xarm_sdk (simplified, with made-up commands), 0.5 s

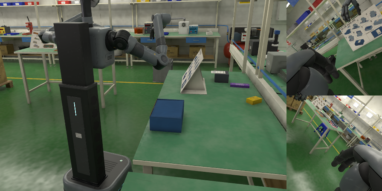R 556 -252 1147, 16 18 -97, 69 69 24, 75, tips 16 1 124, 28 92 125, 6 92 125, -17 92 121. L 550 220 1152, 14 -23 -96, -48 84 -27, 33, tips 17 -22 124, 26 -72 125, 6 -72 124, -15 -72 121. Base. Camera -1276 -958 1413, 86 38 -35, 40 -92 -2
right.set_servo_cartesian([556.3, -251.7, 1147.0, 166.0, -0.8, 135.2])
right.set_gripper_position(664)
right.move_thumb(16.3, 0.9, 123.6)
right.move_index(27.7, 92.4, 125.2)
right.move_middle(5.6, 92.5, 124.7)
right.move_ring(-16.6, 92.1, 121.3)
left.set_servo_cartesian([550.0, 220.4, 1152.2, -164.3, 0.5, -150.0])
left.set_gripper_position(296)
left.move_thumb(16.9, -21.8, 123.7)
left.move_index(25.8, -71.7, 124.8)
left.move_middle(5.6, -71.7, 124.3)
left.move_ring(-14.8, -72.3, 121.2)
base.move(0.0, 0.0, 0.0)

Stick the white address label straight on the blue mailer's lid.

right.set_servo_cartesian([557.3, -251.8, 1146.7, 166.0, -0.9, 135.3])
right.set_gripper_position(666)
right.move_thumb(16.3, 1.5, 123.5)
right.move_index(27.8, 92.4, 125.3)
right.move_middle(5.6, 92.7, 124.8)
right.move_ring(-16.2, 92.3, 121.3)
left.set_servo_cartesian([550.8, 220.2, 1151.7, -164.4, 0.4, -150.1])
left.move_thumb(16.3, -21.9, 123.9)
left.move_index(25.9, -71.7, 124.8)
left.move_middle(5.6, -71.8, 124.3)
left.move_ring(-14.7, -72.0, 121.0)
base.move(150.6, -0.1, -0.1)
